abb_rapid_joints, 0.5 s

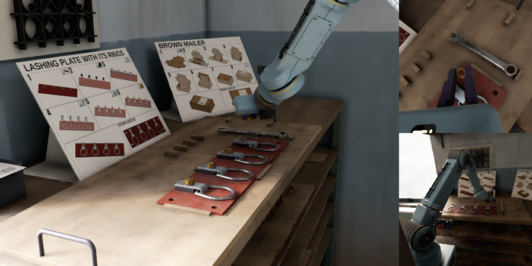R joints 28 42 5 106 -140 29 -42, 626 -315 912, 56 -55 -62, -70 -71 1, 16. Torso joints 493. Base. Camera 256 816 1187, 41 -87 -26, -91 -42 -2
MoveAbsJ [28.3,41.5,5.4,105.9,-140.4,29.5,-42.2], vmax, fine, tool0;
g_MoveTo 15.8;
Set_torso [493.1];
Set_base [0.0,0.0,0.0];

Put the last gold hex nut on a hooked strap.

MoveAbsJ [33.6,41.3,14.8,116.5,-162.0,37.9,-35.4], vmax, fine, tool0;
g_MoveTo 0.0;
Set_base [0.1,0.0,0.0];
